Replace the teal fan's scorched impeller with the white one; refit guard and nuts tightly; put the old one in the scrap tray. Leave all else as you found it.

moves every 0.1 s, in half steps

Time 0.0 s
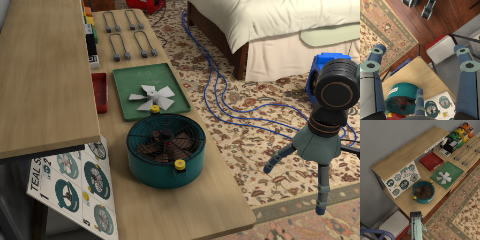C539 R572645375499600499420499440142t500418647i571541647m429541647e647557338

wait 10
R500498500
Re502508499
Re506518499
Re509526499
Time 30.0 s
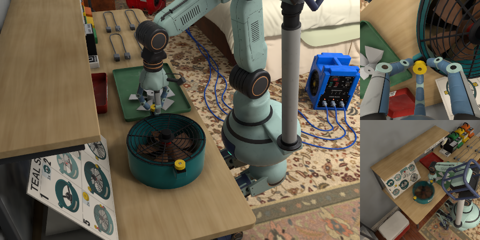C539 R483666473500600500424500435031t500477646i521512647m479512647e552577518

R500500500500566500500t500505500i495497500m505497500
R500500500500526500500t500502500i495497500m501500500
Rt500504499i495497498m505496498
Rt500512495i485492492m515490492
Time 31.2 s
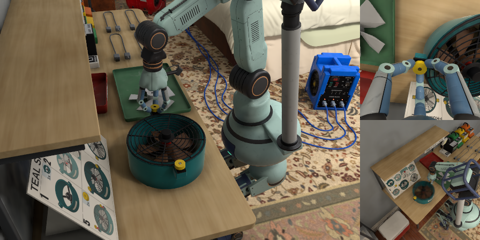C539 R483666473500600500494500400024t500480646i516510647m482510646e552577518

R500500500500382500500t500509496m512494494
R500498500502384499500
R500498500502386499500i489493494
R500498500500384500500
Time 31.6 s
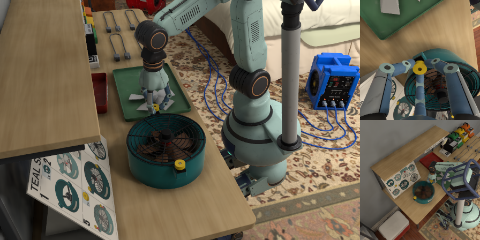C539 R483666473500600500580500440024t500480646i517509647m483510646e552577518

R500496500500382500500m511494495
R500496500500382500500
R500496500502392499500
R500498500500432500500
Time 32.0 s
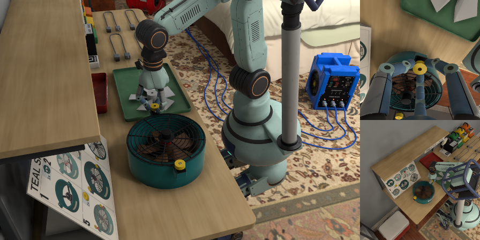C539 R483665473500600500598500521024t500480646i517510646m483510646e553577519

R500498500500476500500
Rt500507497i491494496m509495496
R500500500t500506498i493495497m507496497
R500498500
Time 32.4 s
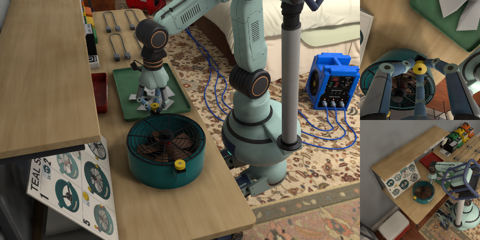C539 R483665473500600500595500532024t500480646i517509647m483510646e553577519

R500486500i492495496
R497468499500504500500
R483450503500524500500
R466446509500550500500
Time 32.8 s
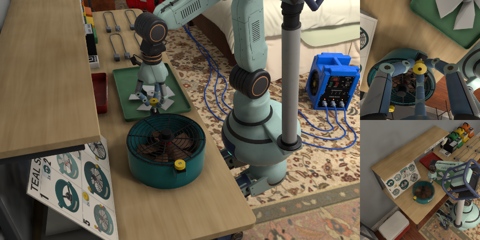C539 R481658473500600500597500524024t500479647i517509647m483510646e553577519

R438464513500580500500
R417486517500602500500t500508496i490495495m508494496
R413502519500612500500t500509496i489494495m509494496
R418510518501616502500m510494495
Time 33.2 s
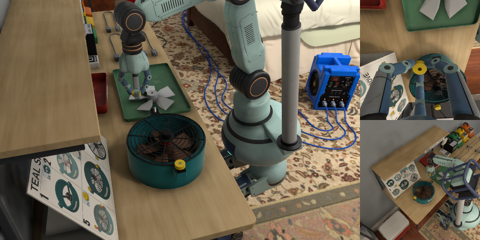C539 R468654476500600500594500466024t500480646i517509646m482510646e543580514

R430526516501616502500
R440544512499616503500
R454560509499616503500
R471572506501614502500
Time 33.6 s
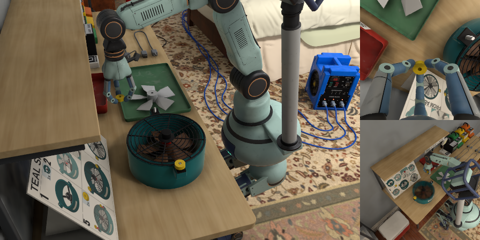C539 R452663480500600500524499403024t500480646i517510647m483510646e532585510

R488584503501614502500
R496592500499610503500
R500592500499590503500
R500590500501566502500
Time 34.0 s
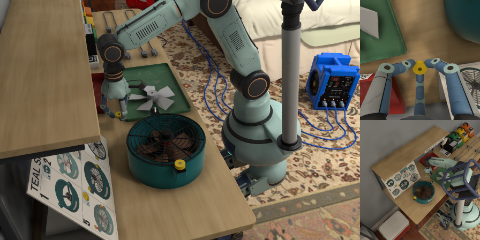C539 R451682480500600500448500415024t500480646i517510647m483510646e527588508

R500568500501534502500
R502546499498512501500t500507497i492495496m508495497
R503522501498502501500t500502499i497498499m503498499
Rt500499500i501501500m499501500
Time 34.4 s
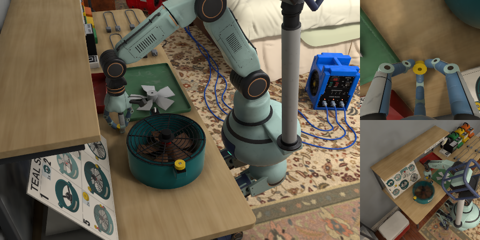C539 R451693480500600500435500424024t500480646i517510647m482510647e523590507

Rt500497500i503502500m497502500
Rt500495500i504503500m496502500
Rt500490500i510506500m492505500
Rt500493500i510506500m493504500
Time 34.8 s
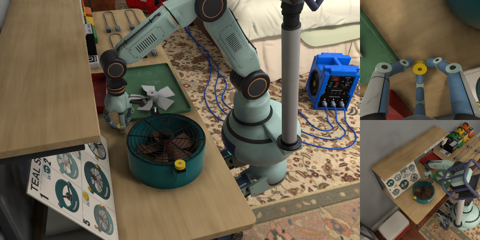C539 R451693480499600500435499424032t500475646i520512646m479512647e523590507

Ri510505500m495503500
Ri507503500
Ri504502500
hold
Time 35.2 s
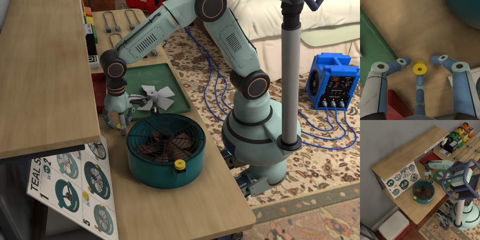C539 R451693480499600500435499424048t500470646i531517646m473516647e523590507

Ri500501500
Ri499500500
Ri498499500
Ri497498500
R500496500i497498500
R500472500i497498500
R500440500500504500500
